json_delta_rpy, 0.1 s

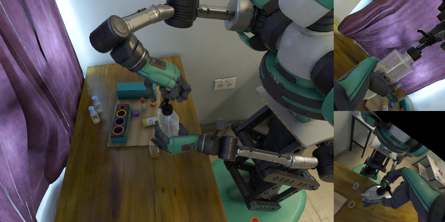R 451 -12 1099, 0 -2 -100, -97 23 -1, 53, tips 15 13 124, 24 80 126, 6 81 125, -10 39 65, -22 39 59. L 471 -52 954, 38 -92 1, -92 -38 -2, 10, tips 15 -24 123, 21 -53 124, 4 -46 122, -12 -50 120, -28 -85 109. Base. Camera 548 428 1508, -15 -68 -72, -96 27 -6

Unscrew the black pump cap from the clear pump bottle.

{"right": {"grip": 0.54}, "left": {"grip": 0.00}}
